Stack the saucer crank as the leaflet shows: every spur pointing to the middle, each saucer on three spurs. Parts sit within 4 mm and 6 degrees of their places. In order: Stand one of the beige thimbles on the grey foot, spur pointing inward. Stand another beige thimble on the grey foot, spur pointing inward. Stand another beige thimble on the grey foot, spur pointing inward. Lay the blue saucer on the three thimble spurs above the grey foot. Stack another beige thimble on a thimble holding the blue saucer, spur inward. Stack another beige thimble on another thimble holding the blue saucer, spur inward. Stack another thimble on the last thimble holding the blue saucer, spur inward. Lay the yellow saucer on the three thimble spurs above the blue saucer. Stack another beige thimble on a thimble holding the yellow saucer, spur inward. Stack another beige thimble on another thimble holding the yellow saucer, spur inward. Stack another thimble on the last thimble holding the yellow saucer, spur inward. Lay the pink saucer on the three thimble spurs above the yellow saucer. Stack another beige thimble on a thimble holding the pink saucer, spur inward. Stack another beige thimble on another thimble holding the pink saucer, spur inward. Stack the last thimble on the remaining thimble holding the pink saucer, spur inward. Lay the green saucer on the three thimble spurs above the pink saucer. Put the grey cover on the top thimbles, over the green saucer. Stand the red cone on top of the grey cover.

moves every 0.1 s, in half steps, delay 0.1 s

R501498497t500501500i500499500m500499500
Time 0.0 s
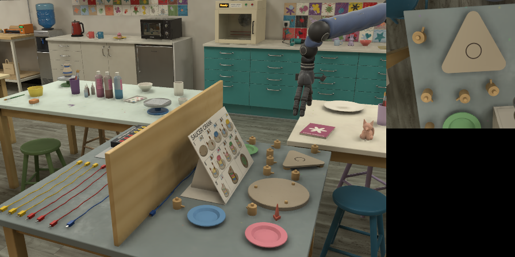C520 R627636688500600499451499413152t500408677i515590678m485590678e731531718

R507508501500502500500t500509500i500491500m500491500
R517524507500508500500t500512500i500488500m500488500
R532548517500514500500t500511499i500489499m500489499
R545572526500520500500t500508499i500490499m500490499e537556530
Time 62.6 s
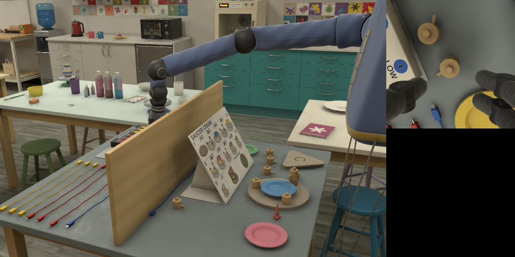C520 R457674666493599508555511417056t500460676i515539678m485538678e559560700

R501494496498598513500
R503492495496596514500
R504494494497594516500
R504492499497594516500
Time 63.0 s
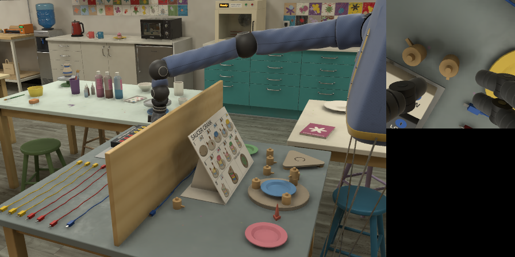C520 R457673666490599512486510402056t500460676i515539678m485538678e561565701

R503494497495594516500
R503494497493586517500e503514501
R509496495494568515500e499490504
R511500494497546509500e496478501
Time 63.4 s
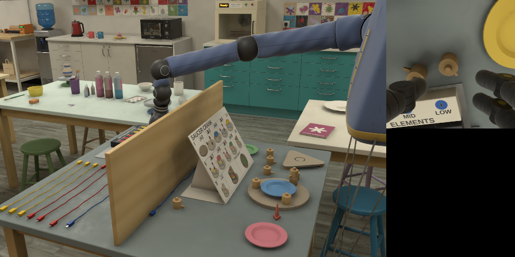C520 R458673666487598515434503425056t500460676i515539678m485538678e562568702

R507514496499522504500e491480490
R503522497500506500500e491490486
Re494498489
R502500499
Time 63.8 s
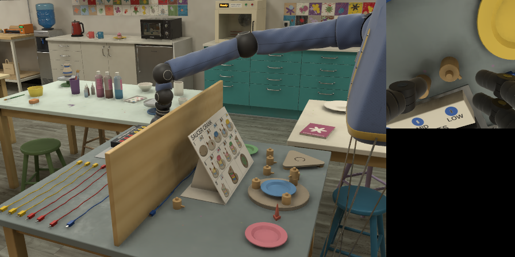C520 R459676665487598516423500436056t500460676i515539678m485538678e561564702

hold
hold
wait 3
R502496499
hold
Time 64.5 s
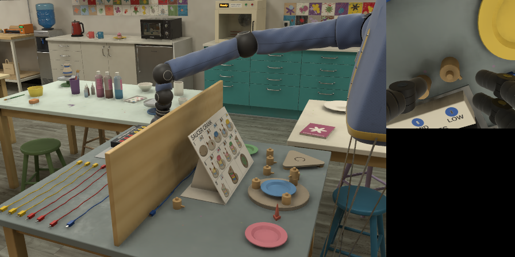C520 R459676665487598516424500435056t500460676i515539678m485538678e561564702

hold
hold
R501520502t500504500i500495500m500495500
R500542506
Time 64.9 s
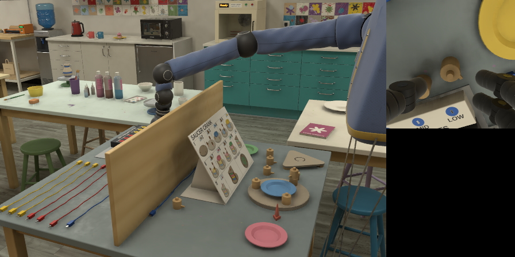C520 R459676666487598516424500435055t500461676i515539678m485538678e561564702

R498552507t500504500i500495500m500495500
R496546506t500504500i500495500m500495500
R495538504t500504500i500495500m500495500
R497530503t500504500i500495500m500495500
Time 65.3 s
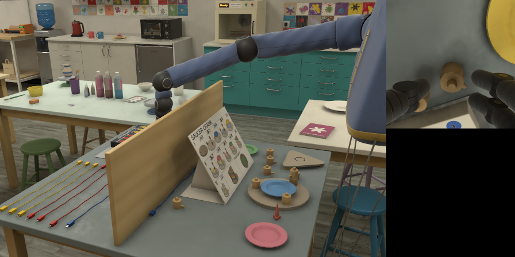C520 R458687668487598516424501435043t500466676i515532678m485532678e561571700

R500520500t500504500i500495500m500495500
R500512500t500504500i500495500m500495500
R500506500t500504500i500495500m500495500
R500504500t500504500i500495500m500495500
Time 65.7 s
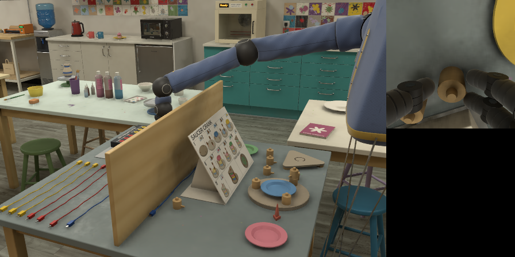C520 R457692668487598516424500435034t500470676i515527678m485526678e561573699

Rt500504500i500495500m500495500
R501498497500498500500t500504500i500495500m500495500
Rt500499500i500499500m500494500
Rt500503499i500498499m500498499
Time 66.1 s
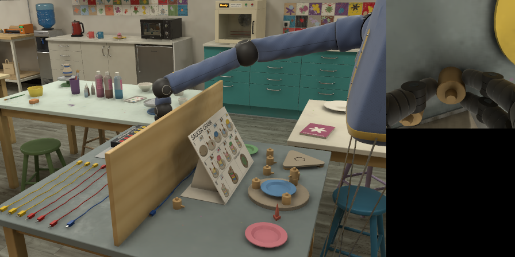C520 R457692668486598516424500435026t500474677i515522679m485521679e561573699

Rt500508498i500495498m500495498
Rt500513496i500492497m500493497
Ri500492497m500492497
Rt500512496i500491497m500491497
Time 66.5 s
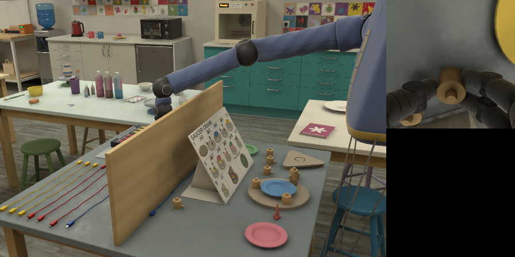C520 R457692669486598516424500435024t500475676i515521678m485521678e561573699

R503494497
R504474494
R504448488e494472502
R498414480500496500500e489452499
R493388471499494498500e482418491
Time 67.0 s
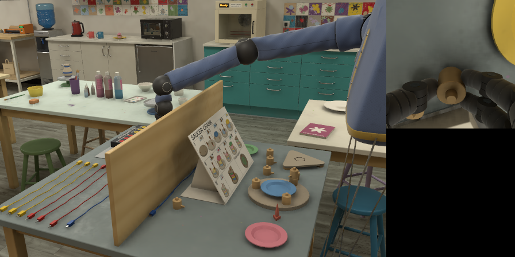C520 R457686667486598516424500434023t500475676i515521678m485521678e561567701

R487374466501492497500e476406478
R481370462501490496500e477418470
R479374463501488496500e481430466
R478374465501488496500
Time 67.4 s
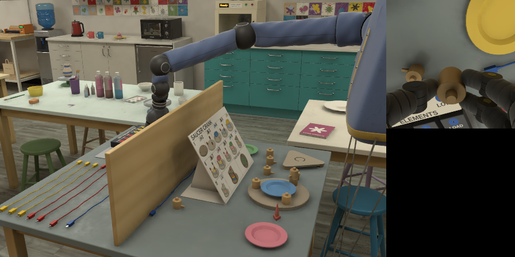C520 R454660660486598515429501429023t500475676i515521678m485521678e557548697

R479374461501488496500
R480376458501488496500e481346428
R488376458501482496500e488320424
R497364453500474494500e498338429
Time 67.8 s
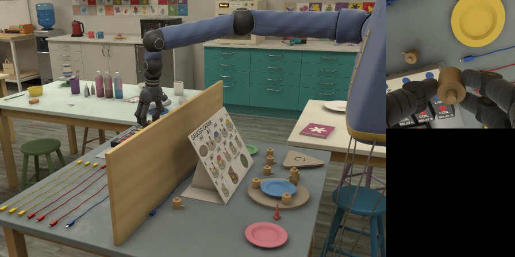C520 R449636652487598514436503423023t500475676i515521678m485521678e554523687

R517368442499464492500e507374445
R534394436499458490500e511412463
R552412433499448490500e515430482
R567428428498440488500e520442496
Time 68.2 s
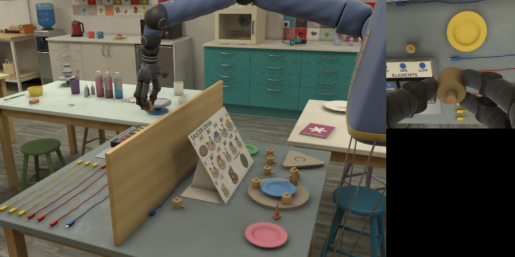C520 R453610640489599511460505409023t500475676i515521678m485521678e558499681

R583446425498434488500e519462513
R593460423496432489500e519470521
R600478425494430489500e520472523
R605488428494430489500
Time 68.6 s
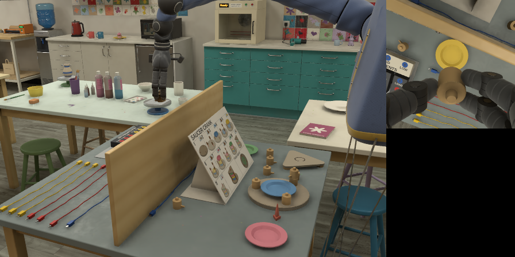C520 R471599624492600505508505400023t500475676i515521678m485521678e564488685

R610500430495430491500
R610506432494430494500
R610514437492430494500e513496527
R610524443492430494500e511502526
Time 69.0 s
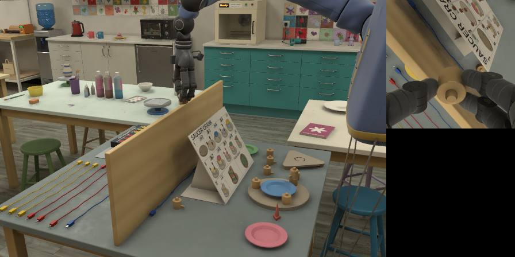C520 R494600610496600499556501417023t500475676i515521678m485521678e568484690

R609534447490432495500e509510527
R611544453490432495500e506520530
R608556463489434497500e502528531
R606570470489436499500
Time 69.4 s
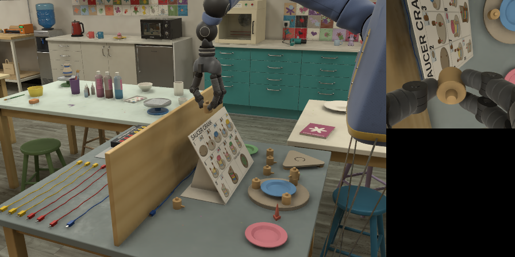C520 R517608600501600493589496455023t500475676i515521678m485521678e570486695

R599582482490442501500
R592592493490448501500
R583598502490454501500e493564536
R576604509492460501500e490570535
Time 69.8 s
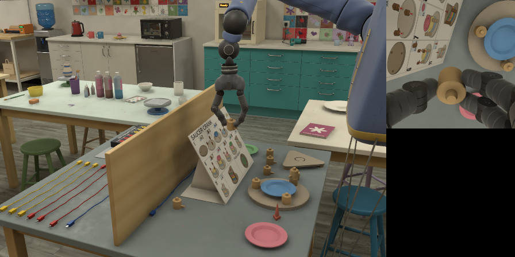C520 R538626597504599487600496495023t500475676i515521678m485521678e568496701

R575608511492462501500e490578533
R571608512492462502500e491580530
R567606512492466502500e493580523
R562602509492470502500e494582519
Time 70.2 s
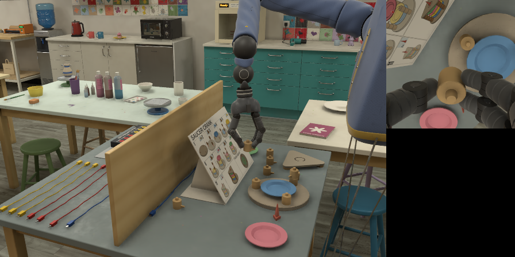C520 R553650600507598483597498524023t500475676i515521678m485521678e565513706

R547584503494478502500
R531562498496486501500
R516534497
R505512496501498502500
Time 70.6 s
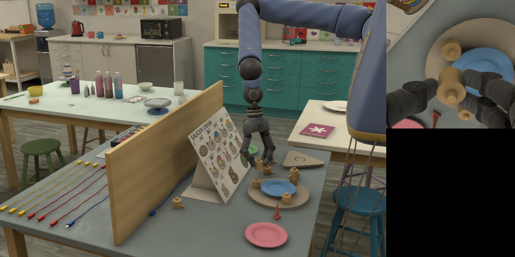C520 R562667601508598481593500538023t500475676i515521678m485521678e564525708

R501498497
hold
hold
R496510506
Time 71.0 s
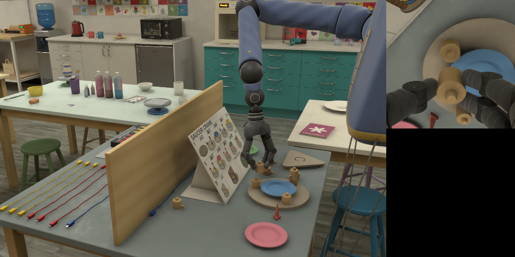C520 R562668601508598481592500538023t500475676i515521678m485521678e564525708

R489526516
R487534519
R491532511
R499526503500500500500e499518503
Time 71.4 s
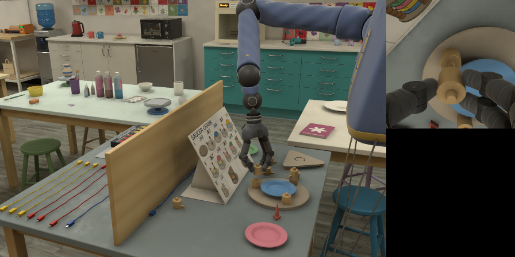C520 R560674605508598481592500538023t500475676i515521678m485521678e564530710

R501522497
R501516497
R501514497
hold
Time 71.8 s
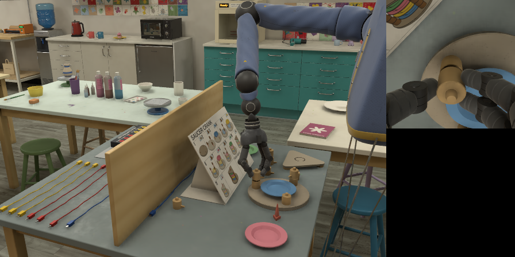C520 R560679605508598481592500538023t500475676i515521678m485521678e564533709

R501500497
hold
hold
Rt500510496i500492498
Rt500505499i500497499m500496499
